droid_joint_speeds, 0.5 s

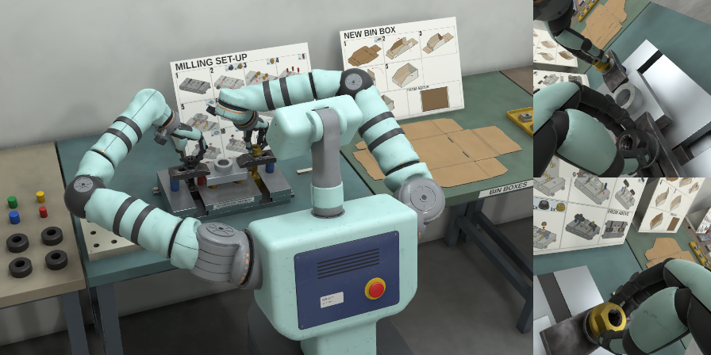R joints 143 26 -104 81 -118 125 -87, 541 0 138, 0 0 -100, 44 -90 0, 22, tips 10 21 104, 20 56 105, 5 55 104. L joints 95 75 -55 98 147 -88 -12, 539 175 137, 0 -1 -100, -10 99 -1, 21, tips 16 -22 104, 20 -54 105, 6 -58 105. Torso joints 111. Base. Camera -824 524 1135, 74 -30 -60, -35 -94 4

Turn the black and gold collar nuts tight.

[0.01, 0.00, 0.00, 0.01, 0.00, 0.01, 0.02, 0.61, -0.004, -0.025, 0.003, 0.002, 0.017, 0.002, 0.000, 0.016, 0.001, 0.00, 0.01, 0.00, 0.02, 0.01, 0.00, -0.01, 0.64, 0.004, 0.020, 0.003, 0.001, -0.014, 0.001, 0.000, -0.017, 0.002, 0.000, 0.000, 0.000, 0.000]
